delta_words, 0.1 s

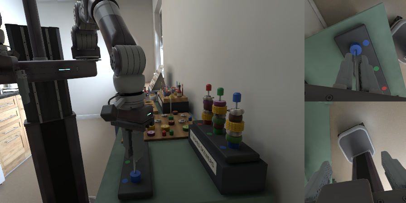R -424 86 451, 0 100 0, -94 0 -34, 94. L -55 216 372, -1 100 1, -86 -1 50, 15. Base. Camera 317, -1 23 97, 100 4 0

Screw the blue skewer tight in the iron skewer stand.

R right 0 L right 0 tipaway 0 B500500500
